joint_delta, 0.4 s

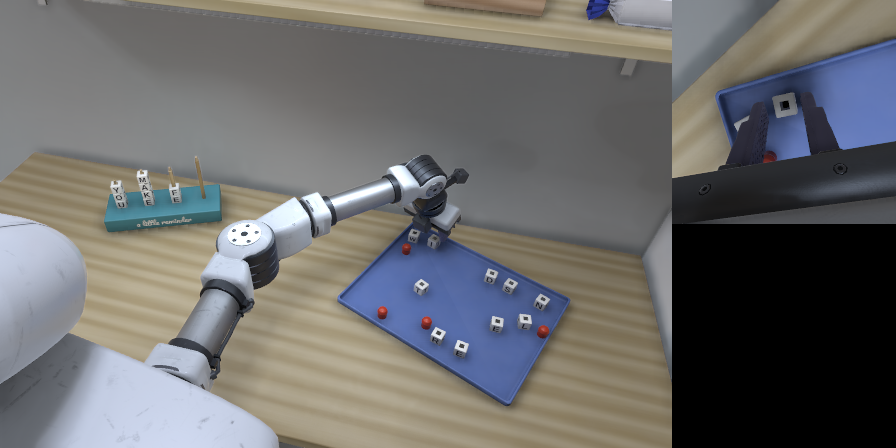R joints -13 89 87 55 102 70 -23, 976 -193 51, 38 -13 -91, -34 -94 -1, 32. Torso joints 571. Base. Camera 91 -289 867, 69 26 -68, 36 -93 2

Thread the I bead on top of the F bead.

R500495503501504494497500
